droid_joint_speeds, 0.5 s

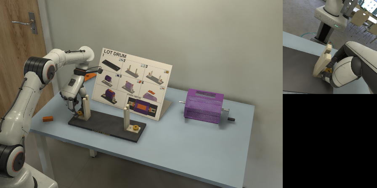R joints -17 51 64 -39 126 157, 590 153 47, 2 -14 -99, -100 4 -2, 7, tips 31 48 176, 23 88 178, 9 64 88, -15 61 80, -31 60 72. Torso joints 414. Base. Camera -356 -853 1116, 68 45 -58, 56 -83 1

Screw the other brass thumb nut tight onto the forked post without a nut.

[0.00, 0.00, 0.00, 0.00, 0.00, 0.00, 0.87, -0.010, -0.029, 0.003, -0.002, 0.024, 0.003, 0.000, -0.001, 0.009, 0.000, -0.002, 0.004, -0.002, 0.001, 0.005, 0.000, 0.000, 0.000, 0.000]
